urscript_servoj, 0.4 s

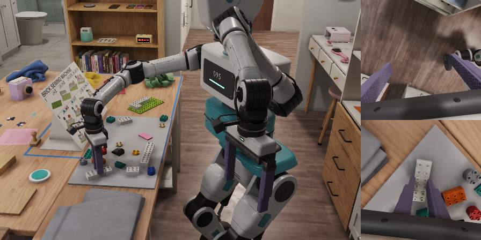R joints 80 22 -88 65 82 -85 41, 570 -145 41, 0 0 -100, 4 -100 0, 24. L joints 143 -10 117 102 39 72 110, 354 471 288, 0 0 -100, 0 -100 0, 128. Torso joints 300. Base. Camera 838 1064 861, -41 -79 -45, -89 45 1
servoj([1.3892, 0.3753, -1.5319, 1.1334, 1.4313, -1.4755, 0.7204]) # right
rq_move(206) # right
servoj([2.4940, -0.1818, 2.0447, 1.7836, 0.6863, 1.2552, 1.9183]) # left
rq_move(0) # left
set_torso([0.300])
set_base([0.000, 0.000, 0.0000])

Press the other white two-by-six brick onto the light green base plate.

servoj([1.4332, 0.4300, -1.5389, 1.2130, 1.4648, -1.5042, 0.7434]) # right
rq_move(254) # right
servoj([2.4948, -0.1829, 2.0444, 1.7845, 0.6862, 1.2553, 1.9182]) # left
